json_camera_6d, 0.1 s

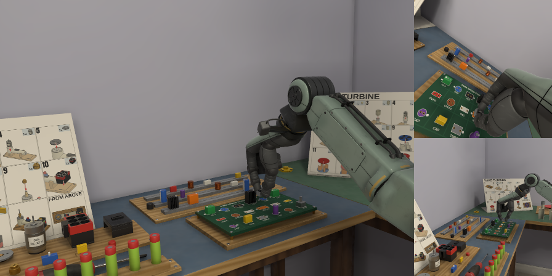R 128 116 857, 0 97 25, -42 -22 88, 1, tips 20 42 148, 22 70 149, 8 54 76, -13 51 68. Base. Camera 1104, -4 -98 -18
{"arm": {"position": [0.128, 0.116, 0.857], "rotation": [-0.907, 0.103, -0.408, -0.421, -0.223, 0.879], "gripper": 0.001, "thumb": [0.020, 0.042, 0.148], "index": [0.022, 0.070, 0.149], "middle": [0.008, 0.054, 0.076], "ring": [-0.013, 0.051, 0.068]}, "base": [0.000, 0.000, 0.000]}

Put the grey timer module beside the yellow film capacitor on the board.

{"arm": {"position": [0.125, 0.139, 0.830], "rotation": [-0.906, 0.100, -0.412, -0.424, -0.215, 0.880], "gripper": 0.000, "thumb": [0.021, 0.053, 0.144], "index": [0.023, 0.059, 0.146], "middle": [0.008, 0.054, 0.076], "ring": [-0.013, 0.052, 0.067]}, "base": [0.000, 0.000, 0.000]}
